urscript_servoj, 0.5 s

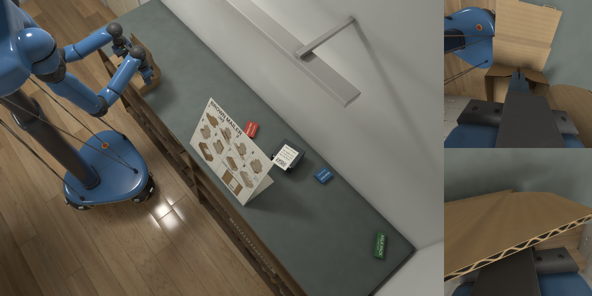R joints -18 6 102 0 -108 16, 449 -93 66, 0 0 -100, 4 -100 0, 11. L joints -16 4 103 0 -107 107, 442 115 57, 1 0 -100, 100 3 1, 2. Torso joints 788. Base. Camera 80 -1269 1574, 26 37 -89, 79 -61 -2
servoj([-0.3168, 0.1090, 1.7779, 0.0048, -1.8848, 0.2762]) # right
rq_move(226) # right
servoj([-0.2712, 0.0661, 1.8019, 0.0004, -1.8603, 1.8732]) # left
rq_move(250) # left
set_torso([0.788])
set_base([0.000, 0.000, 0.0000])

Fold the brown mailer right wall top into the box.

servoj([-0.4511, 0.1537, 1.6676, -0.2323, -1.9087, 0.3419]) # right
rq_move(219) # right
servoj([-0.2707, 0.0657, 1.7851, 0.0042, -1.8490, 1.8728]) # left
rq_move(236) # left
set_base([0.000, 0.000, 0.0003])
